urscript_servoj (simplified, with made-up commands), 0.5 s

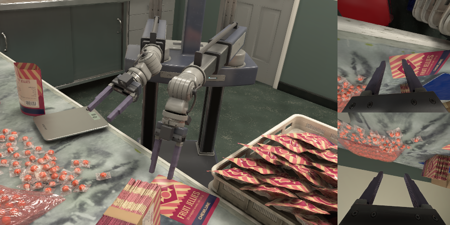R joints 3 2 8 -56 -38 54, 642 -321 161, 76 -54 -35, 54 83 -13, 60. L joints -25 111 140 1 -67 -5, 723 -145 23, 35 -17 -92, 49 87 2, 46. Torso joints 514. Camera 1455 -200 598, -88 7 -46, 4 100 8
right: servoj([0.0515, 0.002, 0.008, -0.9698, -0.6579, 0.9370])
right: rq_move(64)
left: servoj([-0.4339, 0.111, 0.140, 0.0105, -1.1729, -0.0814])
left: rq_move(108)
set_torso([0.514])

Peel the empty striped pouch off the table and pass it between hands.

right: servoj([0.0514, 0.002, 0.008, -0.9726, -0.6571, 0.9394])
left: servoj([-0.4373, 0.123, 0.152, 0.0012, -1.2694, -0.0774])
set_torso([0.513])
